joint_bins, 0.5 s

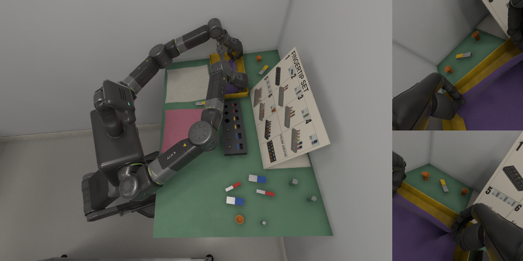R joints 120 -5 -94 53 73 -76 83, 694 93 44, 2 22 -98, 95 -31 -5, 0, tips 16 42 122, 23 56 124, 6 56 124, -10 42 56, -22 42 51. L joints 112 29 -76 44 83 -71 -10, 762 272 43, -2 8 -100, -92 39 5, 0, tips 13 -47 120, 22 -42 123, 7 -57 123, -10 -43 56, -22 -42 51. Torso joints 115. Base. Camera 357 -470 846, 5 46 -89, 92 -37 -14

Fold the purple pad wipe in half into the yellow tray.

127 126 126 127 125 128 131 0 128 128 128 128 128 128 128 128 128 128 128 128 128 128 128 126 133 129 136 127 132 131 0 128 128 128 128 128 128 128 128 128 128 128 128 128 128 128 128 128 128 128
